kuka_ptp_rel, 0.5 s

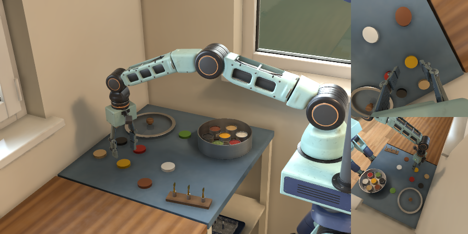R joints -8 68 3 45 -5 65 30, 720 100 75, 5 -2 -100, 32 95 0, 67. Torso joints 381. Base. Camera -254 1245 990, 48 -74 -47, -85 -52 -5

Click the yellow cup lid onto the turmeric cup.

PTP_REL {A1 -0.08, A2 1.83, A3 0.25, A4 -1.82, A5 -0.17, A6 -0.04, A7 -1.17}
